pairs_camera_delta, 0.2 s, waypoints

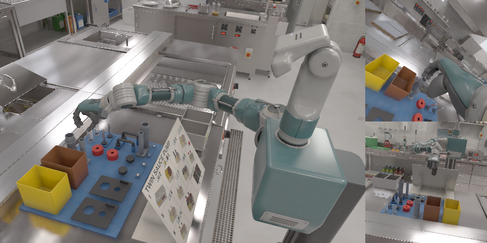R -362 16 986, -38 72 58, -89 -45 -2, 22, tips 15 28 124, 23 65 125, 6 65 125, -10 40 66, -22 39 59. Base. Camera 892, 8 -82 -57

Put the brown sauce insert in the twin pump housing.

position x=-25 y=+48 z=+21 rotation rx=+0.2 ry=-0.1 rz=+1.1 grip=-1 thumb thumb_x=+0 thumb_y=+0 thumb_z=+0 index index_x=+0 index_y=+0 index_z=+0 middle middle_x=+0 middle_y=+0 middle_z=+0 little little_x=+0 little_y=+0 little_z=+0 | base forward=+0 left=+0 turn_left=+0.0
